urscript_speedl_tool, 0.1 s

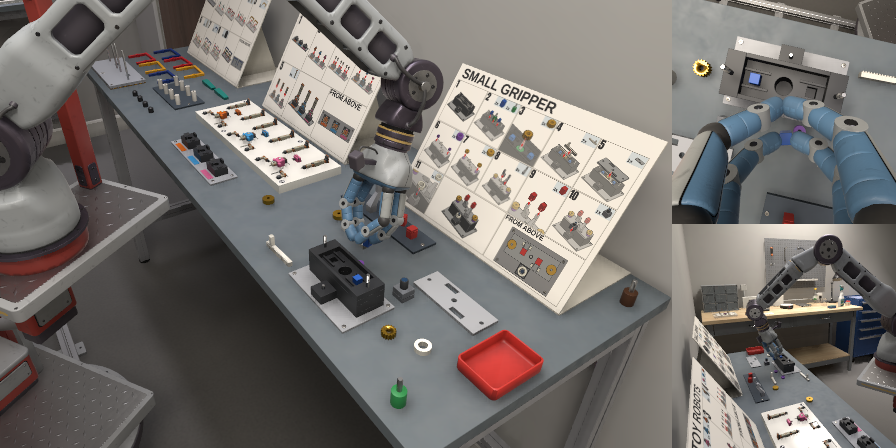R 44 528 743, -28 91 -31, -74 0 67, 0, tips 18 -6 145, 18 6 145, -18 13 146, -18 -10 146. Camera 619, 0 56 83, 100 0 0

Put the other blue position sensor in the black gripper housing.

speedl(in_tool([0.049, 0.028, 0.010, 0.68, -0.02, -1.48]), a=5)
rq_move(255)
set_thumb([0.000, 0.000, 0.000])
set_index([0.000, 0.000, 0.000])
set_middle([0.000, 0.000, 0.000])
set_ring([0.000, 0.000, 0.000])
